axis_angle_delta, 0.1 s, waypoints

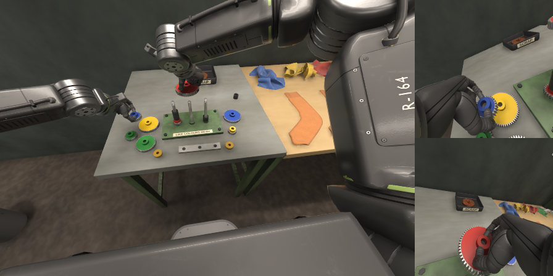R 575 3 164, 20 22 -95, 74 -67 0, 12, tips 15 22 92, 14 55 93, 5 38 53, -9 36 47, -19 35 43. L 538 210 82, 5 -29 -96, -98 -17 0, 12, tips 16 -22 91, 15 -55 92, 6 -38 53, -9 -36 47, -18 -35 43. Base. Camera 123 -8 454, 59 -8 -80, -14 -99 0

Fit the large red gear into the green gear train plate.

right position: 0.1 0.0 0.1; rotation: 0.05 0.19 0.98 0.9; gripper: 0.0; thumb: 0.2 2.1 -1.2; index: 0.4 -2.0 -1.4; middle: 0.0 -0.1 0.1; ring: 0.0 0.0 0.0; little: 0.0 0.0 0.0
left position: 0.1 0.0 0.0; rotation: 0.04 0.99 0.17 0.2; gripper: 0.0; thumb: 0.1 -1.4 -0.6; index: 0.3 1.5 -0.8; middle: 0.0 0.0 0.0; ring: 0.0 0.0 0.0; little: 0.1 0.1 0.0
base: -2.9 0.0 0.0
